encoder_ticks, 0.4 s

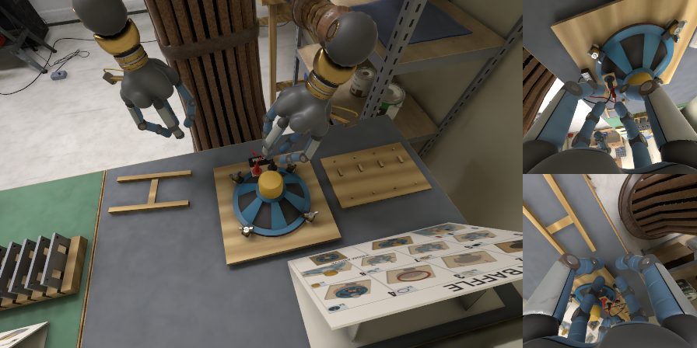R joints -16 -32 11 134 13 -95 -85, 329 -214 147, 11 13 -99, -7 99 13, 36, tips 0 -28 179, 28 0 179, 0 28 179, -27 0 179. L joints -8 1 -7 103 26 -100 -140, 503 -3 135, -8 -43 -90, 93 28 -22, 32, tips 0 26 179, 26 0 179, 0 -26 179, -26 0 179. Torso joints 622. Base. Camera 860 -174 621, -53 18 -83, 39 92 -4
1871,1684,2169,3571,2191,968,1080,36,0,-28,179,28,0,179,0,28,179,-27,0,179,1954,2059,1966,3216,2347,910,458,32,0,26,179,26,0,179,0,-26,179,-26,0,179,622,0,0,2048

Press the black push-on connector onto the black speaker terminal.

1871,1684,2169,3571,2191,968,1080,36,0,-28,179,28,0,179,0,28,179,-28,0,179,1968,2013,1981,3366,2200,784,423,61,0,40,179,40,0,179,0,-41,179,-40,0,179,622,0,0,2048
